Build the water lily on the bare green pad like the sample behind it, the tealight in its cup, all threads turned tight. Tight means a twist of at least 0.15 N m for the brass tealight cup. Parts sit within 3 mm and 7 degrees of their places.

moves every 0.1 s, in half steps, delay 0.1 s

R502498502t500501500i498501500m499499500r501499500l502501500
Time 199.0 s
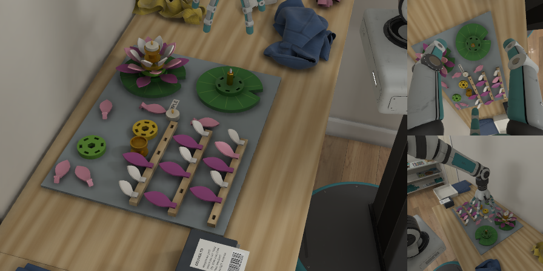C546 R525737590500600500498500400158t500410647i585472647m553573647r447573647l415472647e611622572

Rt500505500i494502501m496495501r504495501l506502501
Rt500522506i481506505m488484505r512484505l519506505
Rt500524506i481506505m488484505r512484505l519506505
Rt500522504i481506504m488483504r512483504l519506504
Rt500512501i484505502m488483502r512483502l519506502
Rt500508500i488504501m488483501r512483501l519506501
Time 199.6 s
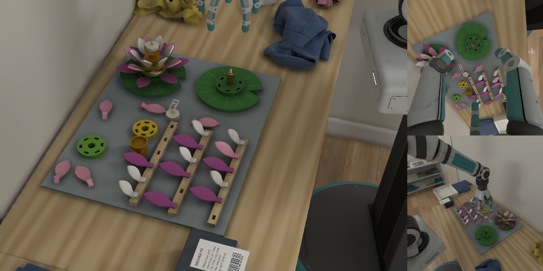C546 R525737590500600500498500400120t500434652i566479652m541556652r459556652l434479652e610622572

Rt500508498i490503499m488484499r510486499l519506499
Rt500508498i493502499m488484498r507490498l519506498
Rt500510497i494502499m488484497r505493498l519506497
Rt500512496i495502498m490486496r504494498l517506496
Ri495502498m493489496r504495497l513504496
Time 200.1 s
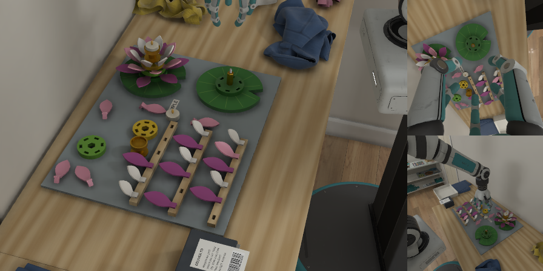C546 R525737590500600500498500400075t500448650i551483651m523532651r473537651l462488651e610622572

Ri495502498m496494497r503495497
Ri495502497r503496497
Ri495502497
hold
R504498502
hold
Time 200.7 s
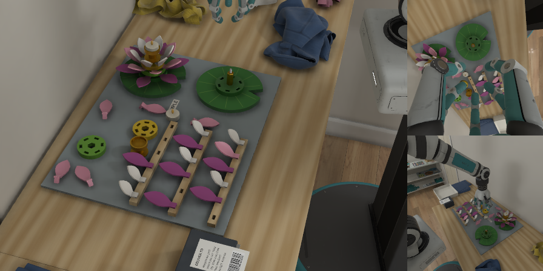C546 R525737590500600500498500400055t500457647i541487647m516522647r479530647l475492647e611622572

R504496502
hold
hold
R501502484500508502500
R499506462500520504500
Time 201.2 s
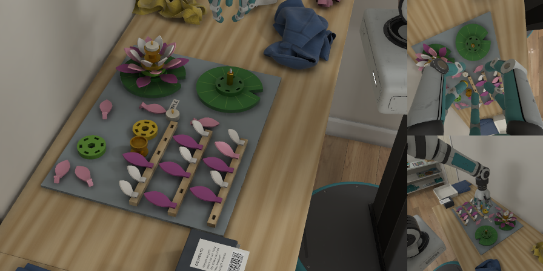C546 R525737589500600500497500400055t500457647i541487647m516522647r479529647l475491647e611622572

R496524430501536506500
R493544402501550508500
R492564388501556510500
R492578386499558510500
R490584388497558512500
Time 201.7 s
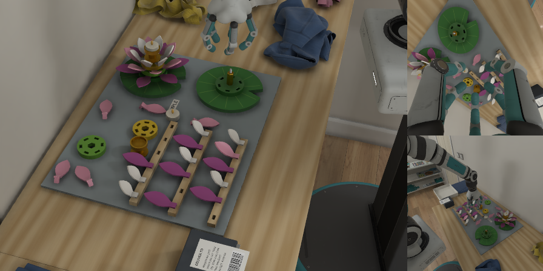C546 R522749566494600503457500410055t500457647i541487647m516522647r479530647l475491647e608623567

R490582390495558512500
R492580392495556512500
R493578396493552511500
R493576400493550511500
R492582410493548511500
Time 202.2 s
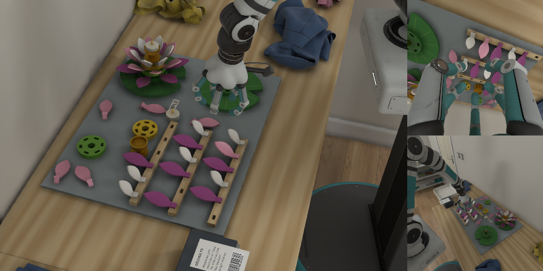C546 R519773533485599505415490447055t500457647i541487647m516522647r479530647l475491647e590633551

R493588422493542511500
R497590450495526507500
R500582478496512504500
R500560496498504502500
R500536502
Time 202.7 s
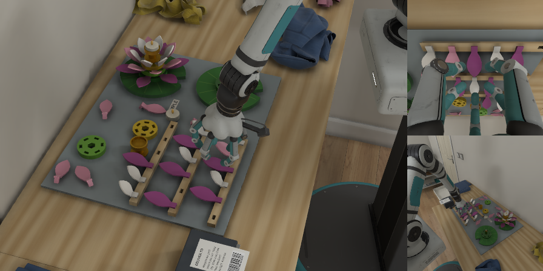C546 R518795521482598506407485467055t500457647i541487647m516522647r479530647l475491647e579645540

R502514502
R502502502
hold
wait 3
R500498504
hold
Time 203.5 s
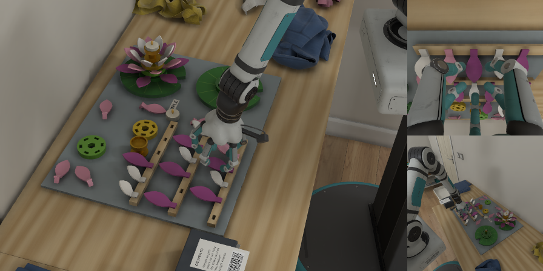C546 R518798521481598506407484467055t500457647i541487647m516522647r479530647l475491647e576648539

hold
hold
R502508502
R500518504
R498522504
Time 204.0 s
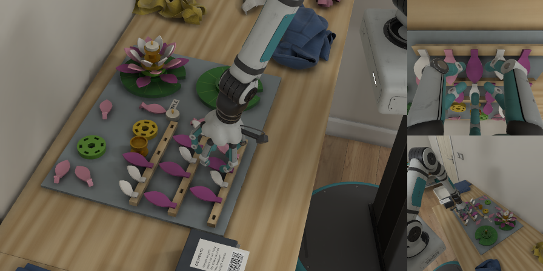C546 R517800521481598506407484467055t500457647i541487647m516522647r479530647l475491647e575650539

R498520504
R498516504
R498510502
R500506502
R500504502
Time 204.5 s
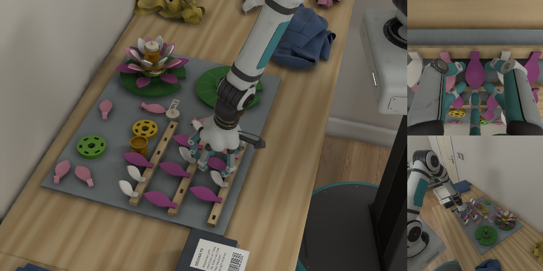C546 R516804522481598506407484467055t500457647i541487647m516522647r479530647l475491647e573653538

hold
R502498502
hold
hold
Rt500506500i494502500m496495500l506502500
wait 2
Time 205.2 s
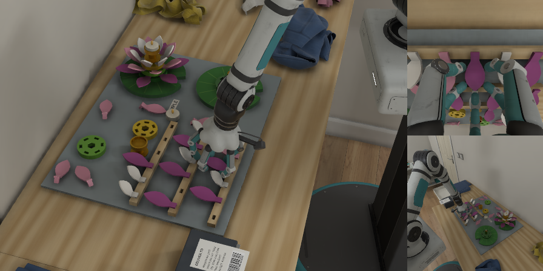C546 R516805522481598506407484467051t500460647i539488647m514520647r479530647l477492647e572653538

Rt500503499
Rt500504499i496500500m498497499l503501499
Rt500505498i495500499m497496498l504502498
Rt500505498i494500499m497494498l505502498
Rt500506497i493500498m496494497l506502497
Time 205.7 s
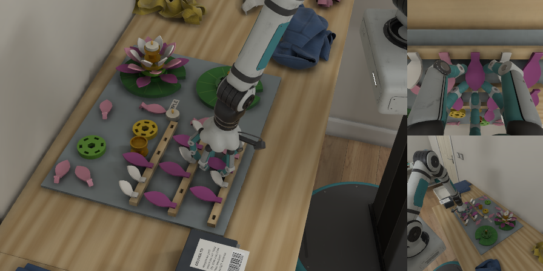C546 R517805522481598506407484467047t500463647i536489647m512517647r479530647l480494647e572653538

Rt500505498i492500498m496493497l506502497
Rm496493496l506502497
hold
hold
R502486502
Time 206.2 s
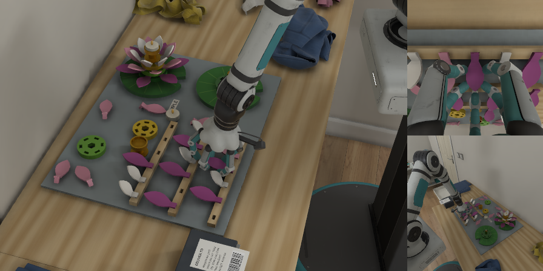C546 R516805522481598506407484467045t500464646i534488647m511516646r479530647l481494646e572653538

R502470502
R502450504498502500500
R505440508496510500500
R510452523492532499500
R516472539488558495500
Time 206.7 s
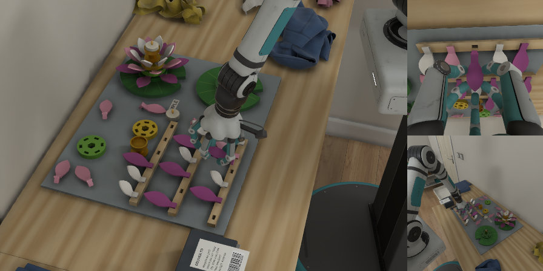C546 R517793524482598505404483479045t500465646i533488646m511516646r479530647l481494646e579645542

R521488554481580494500
R526494564479596492500
R528498570481604490500
R528498568483604488500
R528498568485604487500
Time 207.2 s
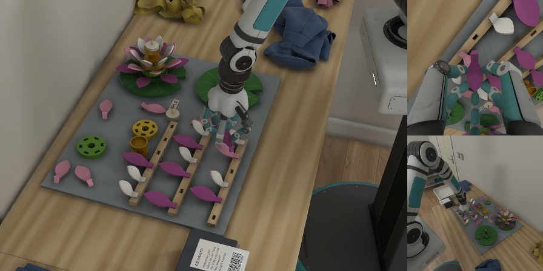C546 R524792540492600499423495564045t500465646i533488646m511516646r479530647l481494646e579641553

R530498568487604485500
R528498568490604483500
R528500568492604481500
R528500568496604480500
R528498568498604480500
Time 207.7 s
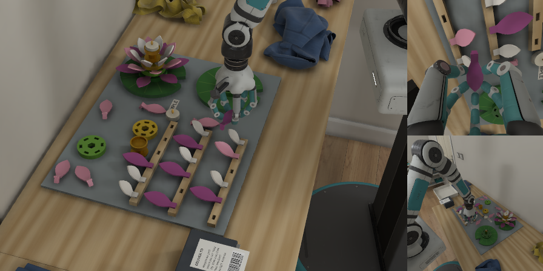C546 R532792558504600491513508599045t500465646i533488646m511516646r479530647l481494646e579640565

R528498568500604478500
R528498570502604476500
R528500568504604474500
R528500566508602473500
R526504564510598473500
